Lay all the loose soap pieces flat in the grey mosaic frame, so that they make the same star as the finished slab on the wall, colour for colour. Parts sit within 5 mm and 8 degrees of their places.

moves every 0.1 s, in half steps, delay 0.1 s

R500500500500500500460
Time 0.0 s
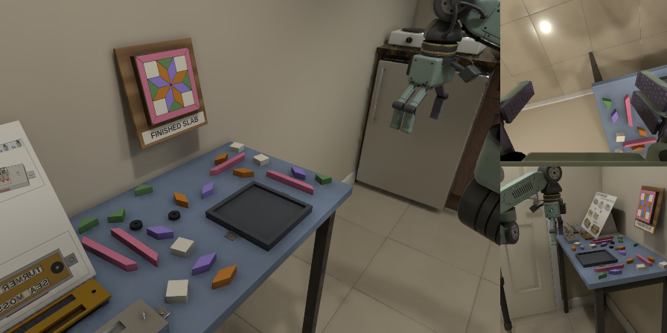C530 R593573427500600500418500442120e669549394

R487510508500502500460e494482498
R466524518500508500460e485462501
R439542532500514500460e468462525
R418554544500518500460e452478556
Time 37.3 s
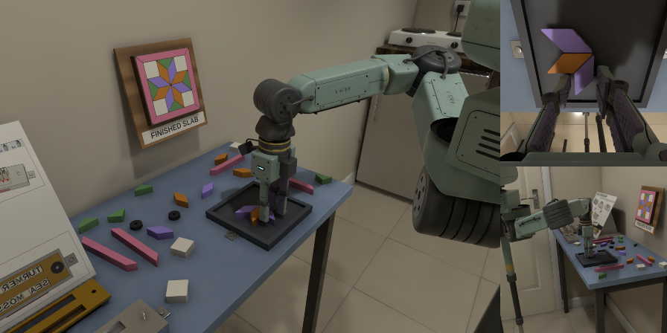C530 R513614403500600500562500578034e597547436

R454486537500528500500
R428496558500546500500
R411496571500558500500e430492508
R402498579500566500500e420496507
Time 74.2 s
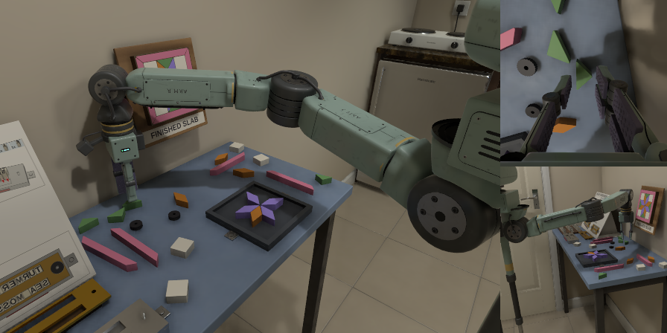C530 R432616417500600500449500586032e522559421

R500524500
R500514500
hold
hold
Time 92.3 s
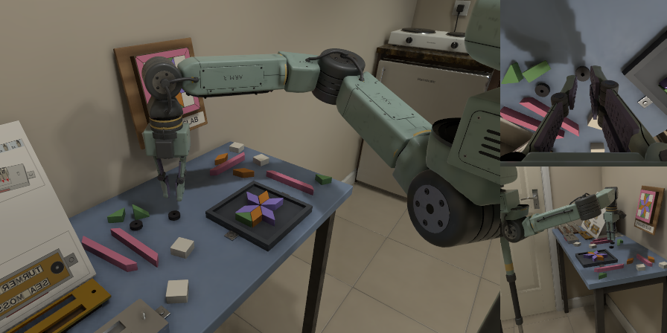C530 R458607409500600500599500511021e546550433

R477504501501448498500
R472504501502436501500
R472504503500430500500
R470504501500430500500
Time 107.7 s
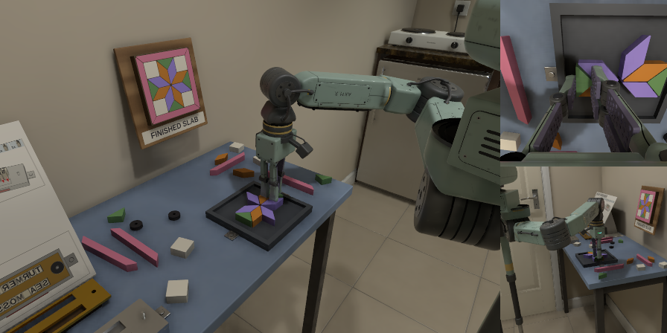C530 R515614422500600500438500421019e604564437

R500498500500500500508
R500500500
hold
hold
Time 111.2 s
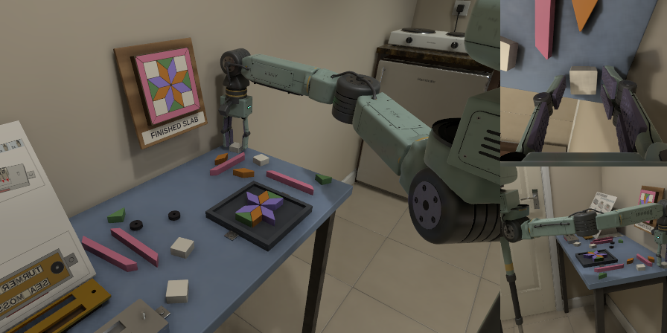C530 R491618497500600500411500546047e560564440

R500500500
hold
hold
hold
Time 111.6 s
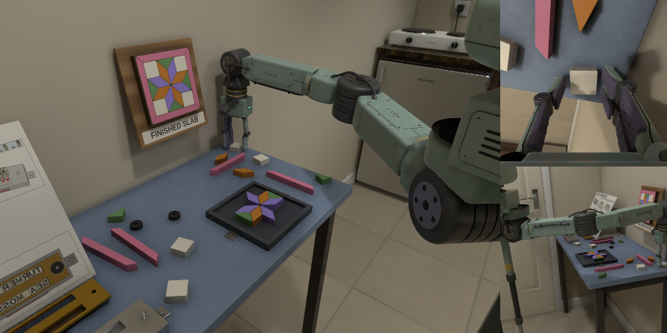C530 R491618497500600500411500546042e560564440

hold
hold
hold
hold
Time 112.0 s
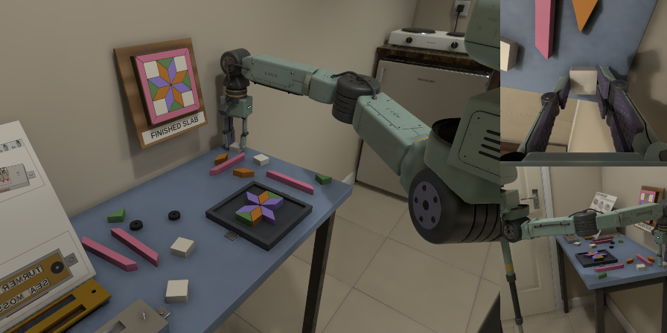C530 R491618497500600500411500546034e560564440

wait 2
R500480500
R501460496
R505452479499502502500
R511462455500504500500
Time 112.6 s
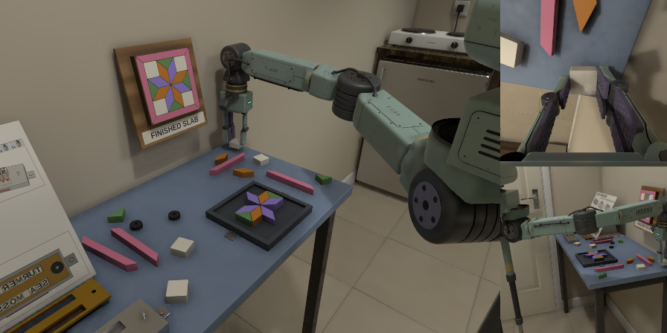C530 R491611494500600500412500547034e562561439

R517472424500506500500
R522478396500508500500
R526488384498510499500
R528494379496510499500
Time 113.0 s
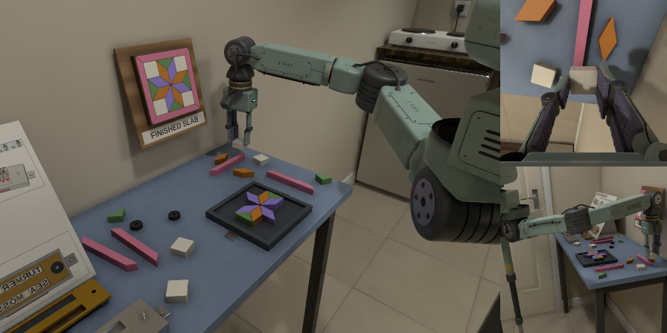C530 R495607476500600502414499551034e578557440

R528500381496510501500
R526500378497510501500
R526500380496510499500
R525502382496510499500
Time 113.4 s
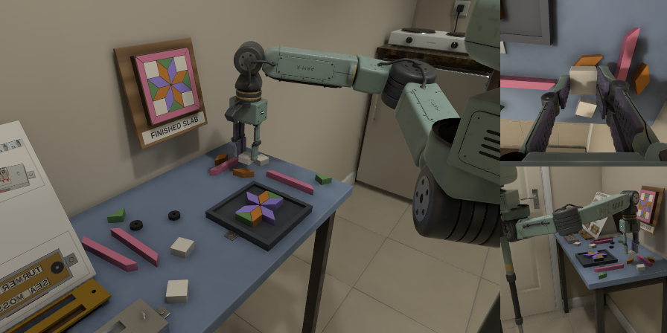C530 R501607449499600501418499558034e590555439

R525504388498510499500e529500495
R524506398498508499500e522504497
R519508420496506499500e511500497
R512510447496504499500
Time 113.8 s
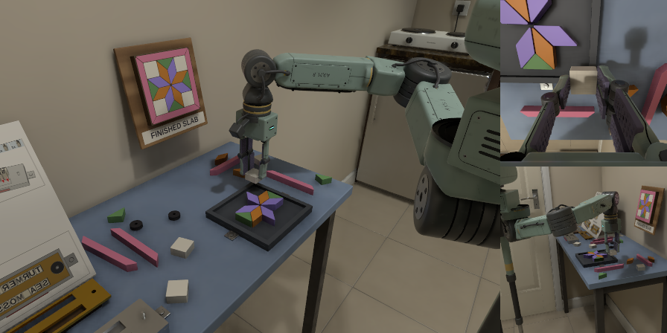C530 R506608430500600501421499562034e595554438

R504506474
hold
hold
hold
R498502499
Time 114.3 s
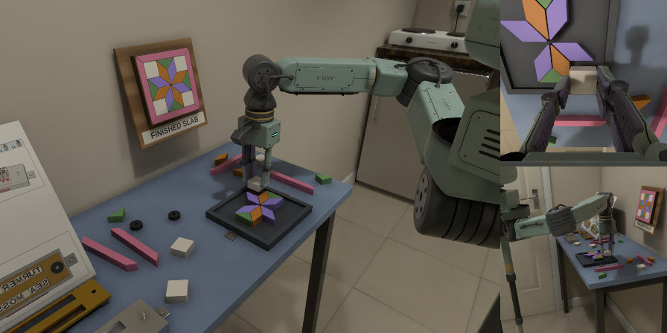C530 R506609428500600500422500562034e596554438

R496506499
R497508497
R499510497
R500512500
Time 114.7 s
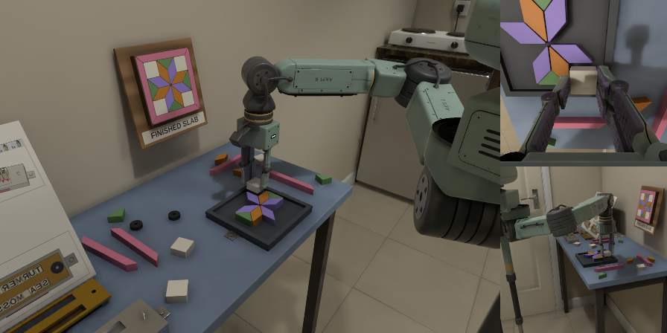C530 R505611428500600500422500562034e595555438

R500512500
R500512500
R501510498
R502508494
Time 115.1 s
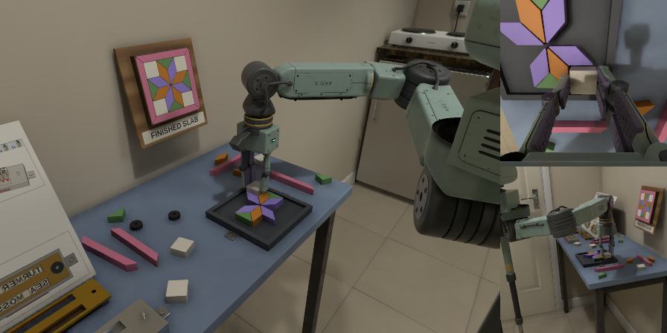C530 R505613428500600500422500562034e595556438

R501506492
hold
hold
hold
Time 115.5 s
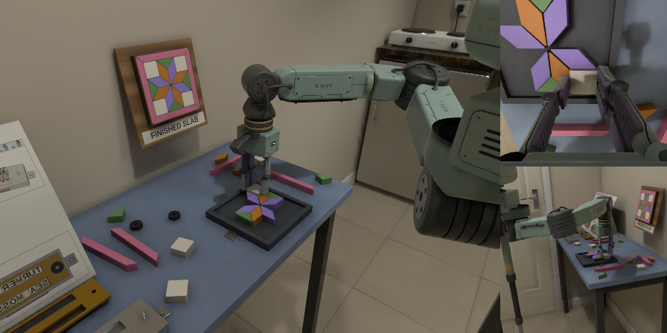C530 R505614427500600500422500562034e595556438

R500498500500500500510
R500500500500500500508
hold
hold
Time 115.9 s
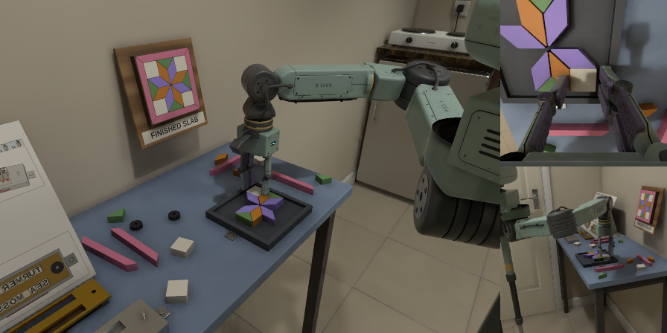C530 R505614427500600500422500562042e595556438

hold
hold
R500490500500500500494
R499482504500502500500
R494482523502514501500
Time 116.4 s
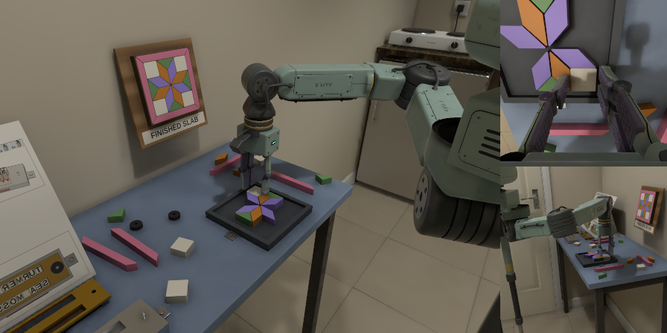C530 R505612427500600500422500562036e595555438

R486490548502530501500
R476496576500548500500
R471498594500558500500
R471502598500562500500
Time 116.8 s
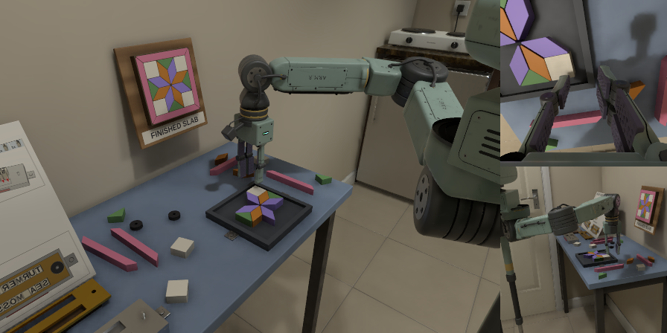C530 R500611443500600500448500586036e592554438

R473506588502556501500
R479510569502544501500
R485510545502528501500
R492506523502514501500
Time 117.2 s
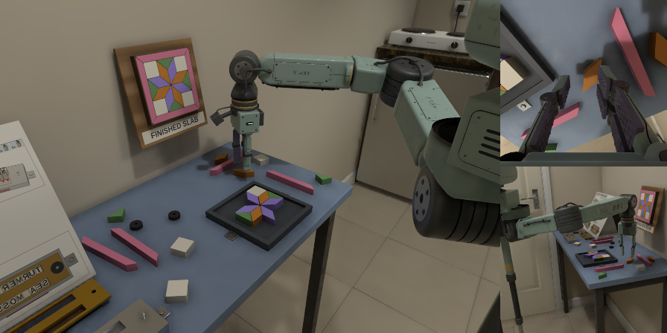C530 R497612455500600500473500596036e586554439

R497502508
hold
hold
R498512499
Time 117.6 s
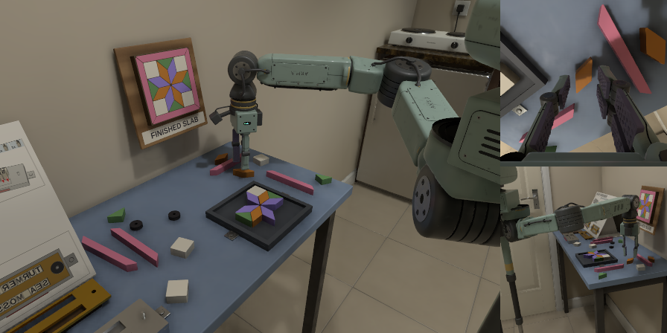C530 R497612456500600500474500597036e585554439

R498524499
R498530499
R499524502
R500512500
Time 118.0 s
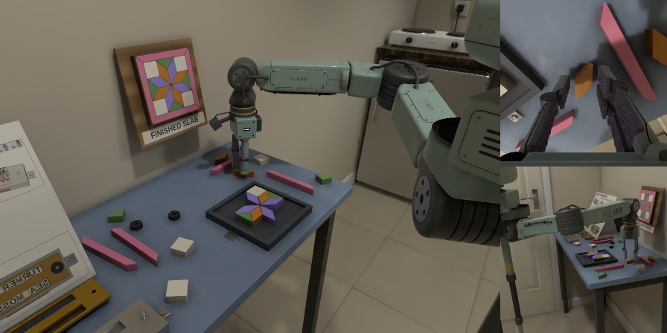C530 R496618456500600500474500597036e585556440

hold
hold
R500500500
R500500500500500500480
hold
